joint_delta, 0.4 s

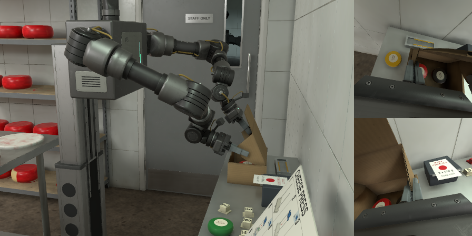R joints 67 -2 -115 87 -49 -92 -16, 575 14 127, 94 -2 -33, -2 -100 0, 2. L joints 84 35 -112 113 -53 -53 -23, 576 218 158, 65 -1 -76, -1 -100 0, 2. Torso joints 891. Base. Camera 622 -1281 571, -23 94 -24, 97 24 0

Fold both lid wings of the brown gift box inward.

R500499498499500498501498 L521501505544438497566523 B500500500
